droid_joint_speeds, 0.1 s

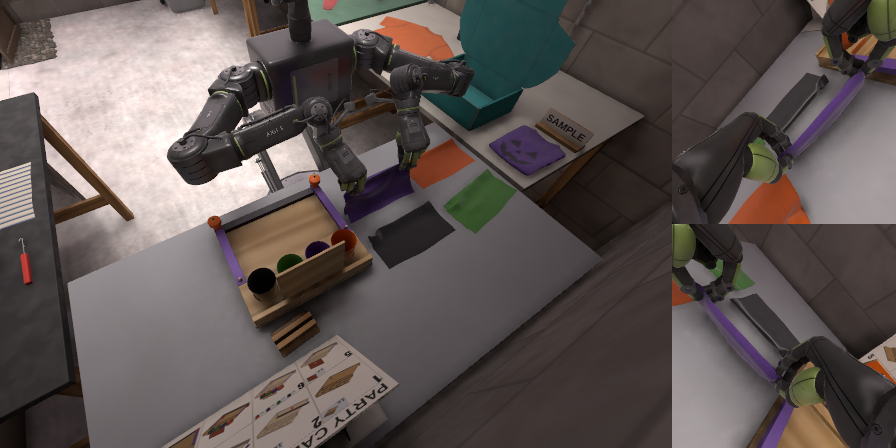R joints 94 42 -80 125 64 -84 67, 441 -87 96, 4 0 -100, 96 27 4, 0, tips 17 42 122, 24 57 125, 6 55 124, -10 43 56, -22 41 51. L joints 81 40 -64 126 60 -94 61, 439 96 94, 3 0 -100, -96 28 -3, 0, tips 17 -43 122, 23 -58 125, 6 -56 124, -10 -43 56, -22 -42 51. Torso joints 238. Base. Camera 874 -416 725, -47 30 -83, 53 85 1

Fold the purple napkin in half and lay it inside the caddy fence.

[0.35, 0.03, 0.11, -0.14, 0.35, -0.12, -0.13, 1.00, 0.000, 0.000, 0.000, 0.000, 0.000, 0.000, 0.000, 0.000, 0.000, 0.000, 0.000, 0.000, 0.000, 0.000, 0.000, 0.33, -0.20, 0.15, -0.22, 0.26, -0.19, -0.06, 1.00, 0.000, 0.000, 0.000, 0.000, 0.000, 0.000, 0.000, 0.000, 0.000, 0.000, 0.000, 0.000, 0.000, 0.000, 0.000, -0.007, 0.000, 0.000, 0.00]
